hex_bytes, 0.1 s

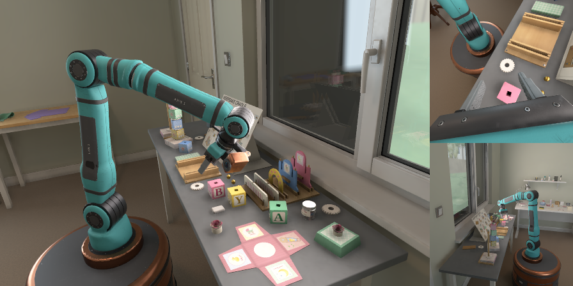R -58 432 925, -52 79 33, 53 0 85, 71. Base. Camera 553, -3 35 94, 100 7 0

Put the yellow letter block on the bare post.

6FA80774070B81093D5A1800800800
